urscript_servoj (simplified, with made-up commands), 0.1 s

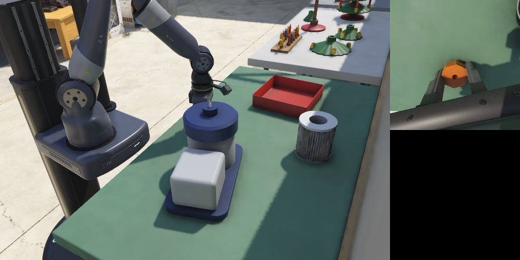R joints -46 33 104 0 42 -159, 325 273 17, 0 1 -100, 42 -91 0, 38. Torso joints 412. Camera 903 -473 605, -54 64 -55, 79 61 -6
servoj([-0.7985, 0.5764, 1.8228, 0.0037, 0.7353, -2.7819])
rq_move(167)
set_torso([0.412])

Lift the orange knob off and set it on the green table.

servoj([-0.7994, 0.5785, 1.8241, 0.0029, 0.7325, -2.7806])
rq_move(134)
